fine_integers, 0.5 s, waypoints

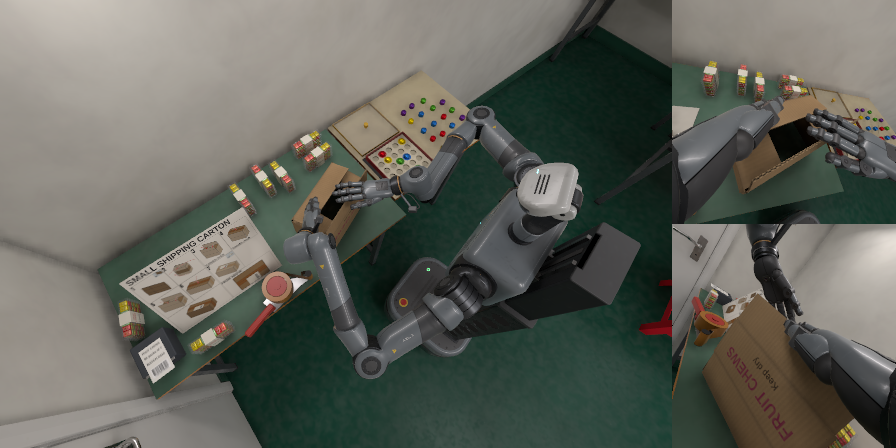R 486 121 985, 34 32 -88, 65 59 47, 29, tips 57 103 74, 34 144 94, 6 154 101, -22 144 97. L 508 242 1042, -33 -73 -60, -93 14 33, 28, tips 57 -103 74, 33 -142 97, 6 -153 102, -22 -145 96. Base. Camera 208 538 1968, 27 -29 -92, -76 -65 -2
48640,12098,98506,11638,26329,6631,2922,5743,10323,7372,3354,14430,9411,560,15361,10091,-2186,14404,9688,50751,24230,104206,15921,-15779,3962,2793,5736,-10305,7397,3327,-14230,9680,560,-15265,10163,-2193,-14477,9648,0,0,0

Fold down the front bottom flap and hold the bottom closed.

53007,13685,93637,11682,26448,6363,2565,5745,10323,7369,3264,13858,10078,560,15387,10067,-2191,14402,9692,50738,24160,103804,15808,-15529,3742,2840,5738,-10301,7399,3342,-14242,9665,560,-15279,10147,-2094,-13932,10174,0,0,-5
